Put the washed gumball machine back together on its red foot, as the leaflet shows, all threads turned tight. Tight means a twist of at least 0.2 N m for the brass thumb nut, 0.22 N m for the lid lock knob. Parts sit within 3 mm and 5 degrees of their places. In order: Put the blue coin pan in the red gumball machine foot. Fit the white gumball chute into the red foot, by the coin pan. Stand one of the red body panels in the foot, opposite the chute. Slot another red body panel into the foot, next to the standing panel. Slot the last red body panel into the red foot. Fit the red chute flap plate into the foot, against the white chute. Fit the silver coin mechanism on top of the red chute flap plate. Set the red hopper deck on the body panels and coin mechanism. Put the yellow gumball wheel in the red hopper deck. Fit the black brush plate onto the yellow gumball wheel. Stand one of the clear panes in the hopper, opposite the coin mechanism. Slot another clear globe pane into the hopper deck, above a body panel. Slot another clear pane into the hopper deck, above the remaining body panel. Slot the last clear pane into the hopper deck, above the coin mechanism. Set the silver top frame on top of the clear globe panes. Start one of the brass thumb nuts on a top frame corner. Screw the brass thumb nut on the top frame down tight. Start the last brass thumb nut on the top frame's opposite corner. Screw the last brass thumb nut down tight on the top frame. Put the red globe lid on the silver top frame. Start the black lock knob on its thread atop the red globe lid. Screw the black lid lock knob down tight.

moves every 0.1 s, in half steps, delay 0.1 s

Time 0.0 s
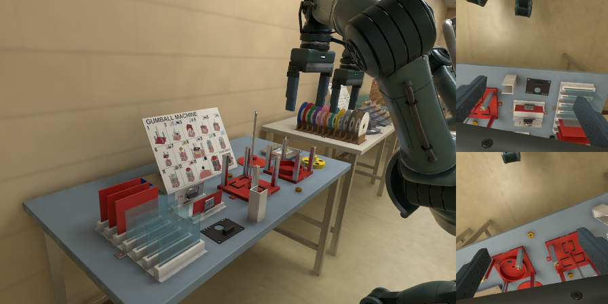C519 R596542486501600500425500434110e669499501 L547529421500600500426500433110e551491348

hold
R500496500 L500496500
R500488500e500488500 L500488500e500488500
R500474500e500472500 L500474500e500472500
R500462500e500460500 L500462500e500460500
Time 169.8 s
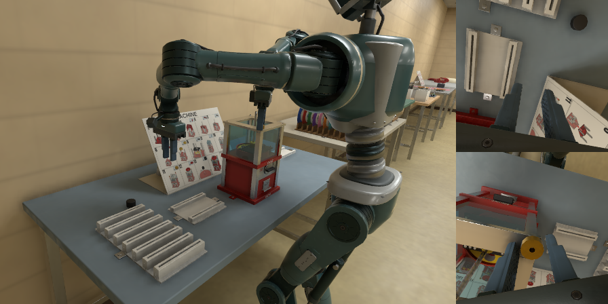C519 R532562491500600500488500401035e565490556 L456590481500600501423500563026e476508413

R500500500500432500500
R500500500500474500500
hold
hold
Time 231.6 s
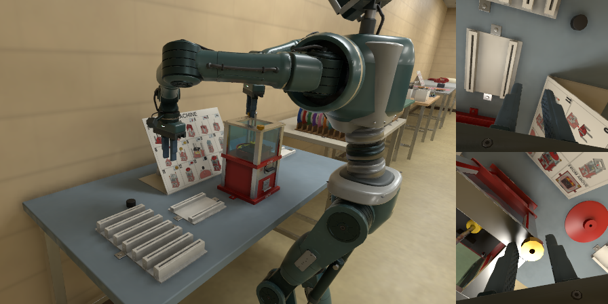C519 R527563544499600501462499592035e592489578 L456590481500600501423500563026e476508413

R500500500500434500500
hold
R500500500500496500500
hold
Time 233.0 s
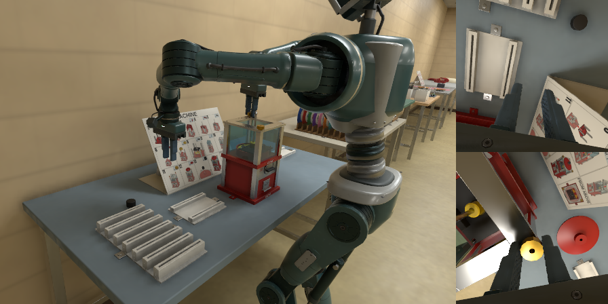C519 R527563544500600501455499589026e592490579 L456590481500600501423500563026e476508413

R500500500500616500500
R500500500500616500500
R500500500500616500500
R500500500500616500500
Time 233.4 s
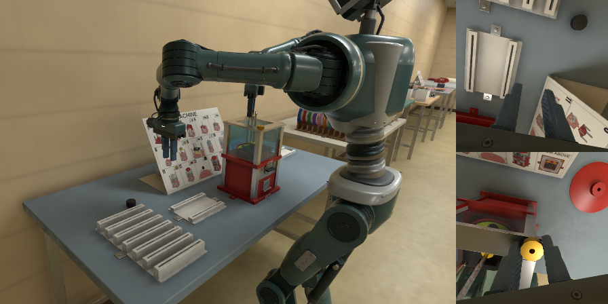C519 R527563544500600501537499593027e591487577 L456590481500600501423500563026e476508413

R500500500500616500500e494480489
R500500500500616500500
R500500500500616500500
R500500500500616500500
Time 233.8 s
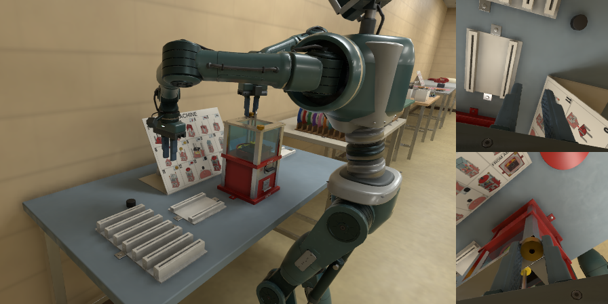C519 R527563544501600501594499535027e590483576 L456590481500600501423500563026e476508413

R499500498500616500500e495478488
R499500498500608500500
R500500500498570501500
hold
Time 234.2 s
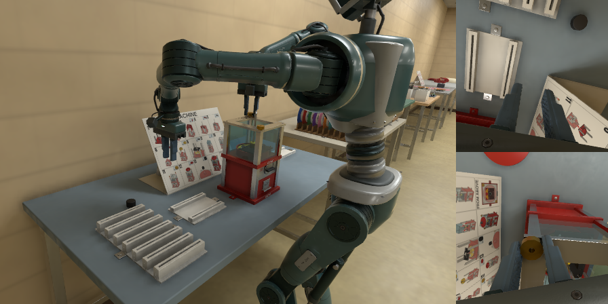C519 R527563543501600500589499455027e590479573 L456590481500600501423500563026e476508413

hold
hold
R500500500500502500515
hold
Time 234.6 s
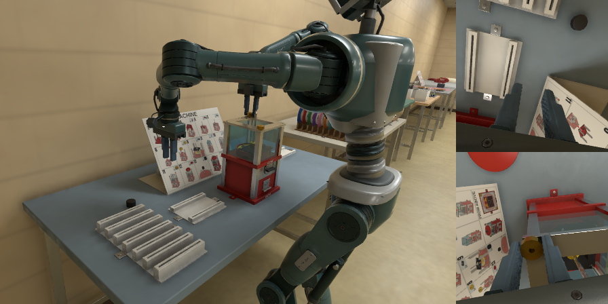C519 R527563543501600500583499445026e590479573 L456590481500600501423500563026e476508413

hold
hold
R505488506
R511468517
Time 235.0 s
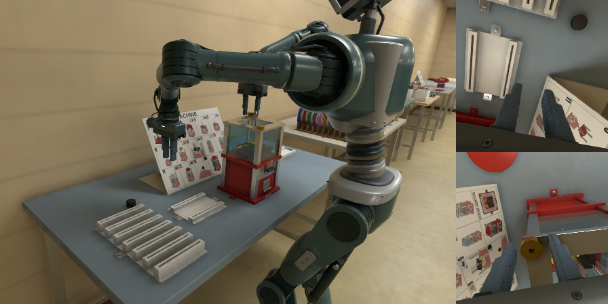C519 R527563544501600500583499444041e590479573 L456590481500600501423500563026e476508413

R523476538500500500525
R542512567500502500500
R550548586500504500500
R545568590500504500500
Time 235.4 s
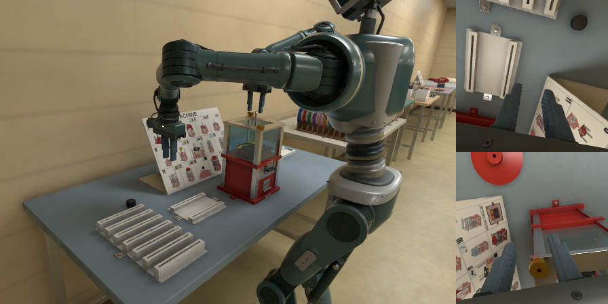C519 R534562554501600499582499443041e598479577 L456590481500600501423500563026e476508413

R535578583500504500500
R522586577500506500500e524562527
R513594575e512568521
R504600571501506502500e503576516
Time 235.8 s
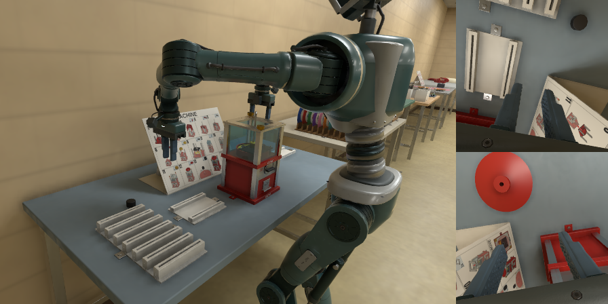C519 R540579571501600499580499440066e607489584 L456590481500600501423500563026e476508413

R499602565e496578511
R497602562501506502500e485574504
R493598558e475562498
R494590552501504502500
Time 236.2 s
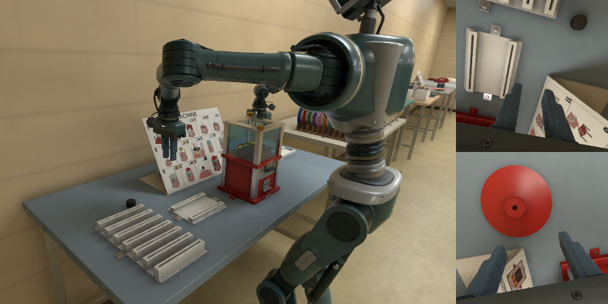C519 R541601585500600499578499437066e606505586 L456590481500600501423500563026e476508413

R494574543
R494556534
R494536521
R496516508
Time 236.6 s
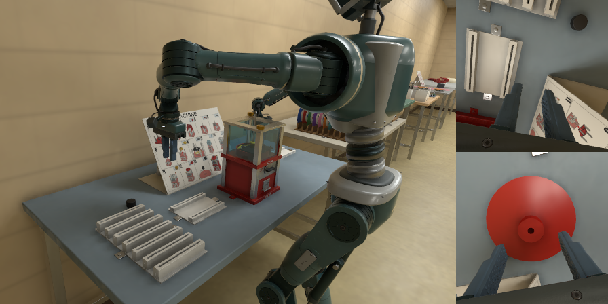C519 R540616594500600499577500437066e601516585 L456590481500600501423500563026e476508413

R498502501
hold
hold
R502518499
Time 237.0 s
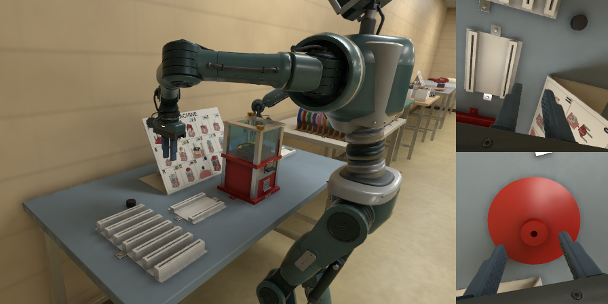C519 R540616594500600500577500437066e600518584 L456590481500600501423500563026e476508413

R503534497
R502542496
R500540497
R502534499
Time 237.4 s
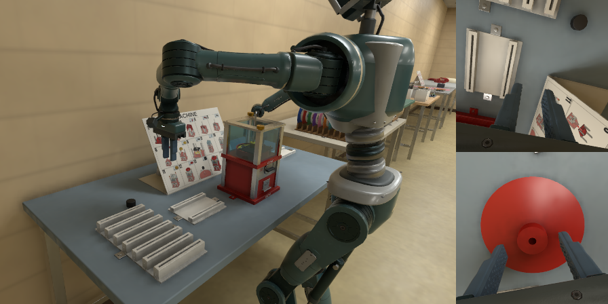C519 R540623594500600500577500437066e599521583 L456590481500600501423500563026e476508413

R500524500
R498512501
hold
hold
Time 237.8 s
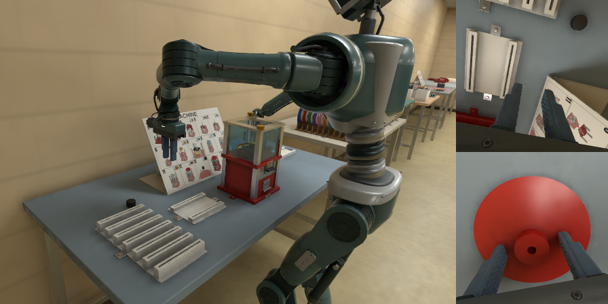C519 R540628594500600500577500437066e598525582 L456590481500600501423500563026e476508413

hold
R500500500500500500460
R500500500500500500460
R500500500500500500460
R500500500500500500460
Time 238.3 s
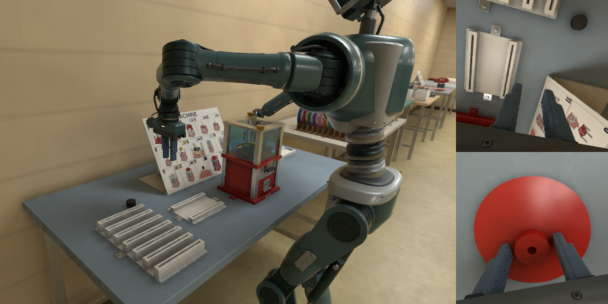C519 R540628594499600500577500437048e598525582 L456590481500600501423500563026e476508413

R500500500500500500460
R500500500500500500490
R502486499500500500490
R503462495500498500490
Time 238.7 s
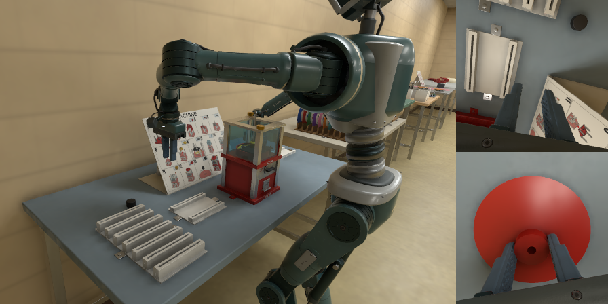C519 R540628594500600500577500437040e598525582 L456590481500600501423500563026e476508413

R504432486500492500500
R508410472500486500500
R512396464500482500500
R517388458500478500500e539424512 Le501500502
